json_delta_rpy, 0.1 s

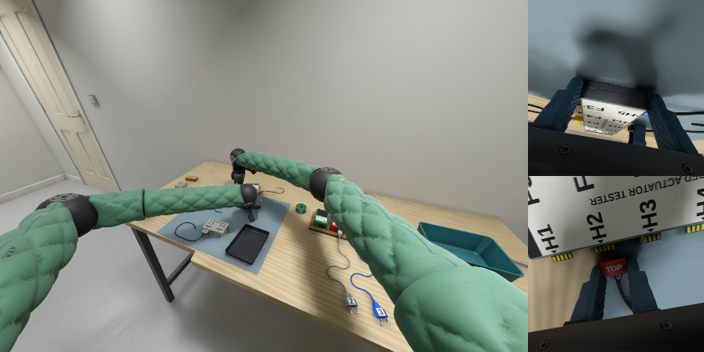R 1033 -56 18, -1 0 -100, -98 21 1, 23. L 871 -91 19, 60 -13 -79, 22 98 1, 69. Camera 155 -17 600, 86 -17 -49, -19 -98 0

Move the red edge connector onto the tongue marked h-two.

{"right": {"position": {"x": 0.4, "y": -0.8, "z": 0.2}, "grip": 0.00}, "left": {"position": {"x": 0.0, "y": 0.2, "z": 0.0}, "grip": 0.54}}
